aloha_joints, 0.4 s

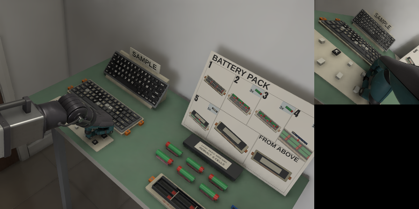R joints 6 80 68 7 -44 -11, 693 -37 -13, -1 1 -100, 100 2 -1, 0, tips 18 34 104, 19 60 104, 6 36 87, -9 31 78, -19 33 70. Torso joints 649. Base. Camera 216 -596 811, 61 42 -67, 66 -75 12
[0.105, 1.390, 0.068, 0.119, -0.768, -0.184, 0.00, 0.018, 0.034, 0.104, 0.019, 0.060, 0.104, 0.006, 0.036, 0.087, -0.009, 0.031, 0.078, -0.019, 0.033, 0.070, 0.649, 0.000, 0.000, 0.000]

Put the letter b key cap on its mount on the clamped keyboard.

[0.106, 1.414, 0.065, 0.116, -0.792, -0.181, 0.00, 0.018, 0.038, 0.103, 0.019, 0.056, 0.103, 0.006, 0.033, 0.080, -0.008, 0.030, 0.072, -0.017, 0.031, 0.064, 0.649, 0.000, 0.000, 0.000]
